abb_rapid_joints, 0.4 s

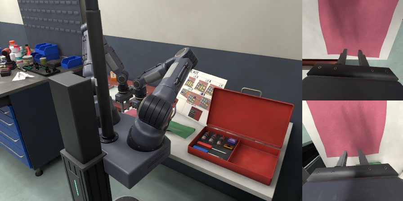R joints -19 74 39 99 -70 58 10, 321 127 51, 0 0 -100, 100 1 0, 34. L joints 29 33 14 131 -71 28 -39, 320 270 51, 0 0 -100, -100 -1 0, 34. Torso joints 584. Base. Camera -520 -688 741, 67 59 -45, 65 -76 -2
T_ROB_R: MoveAbsJ [-18.7,74.0,39.4,99.5,-70.4,58.4,9.7], vmax, fine, tool0;
T_ROB_R: g_MoveTo 34.0;
T_ROB_L: MoveAbsJ [28.8,33.3,13.8,131.2,-71.4,28.1,-39.4], vmax, fine, tool0;
T_ROB_L: g_MoveTo 33.9;
Set_torso [583.7];
Set_base [0.0,0.0,0.0];

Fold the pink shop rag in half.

T_ROB_R: MoveAbsJ [-18.7,78.0,37.0,99.1,-74.8,56.0,11.5], vmax, fine, tool0;
T_ROB_L: MoveAbsJ [26.4,39.4,8.1,130.8,-84.0,23.9,-27.6], vmax, fine, tool0;
Set_base [0.1,0.0,0.0];
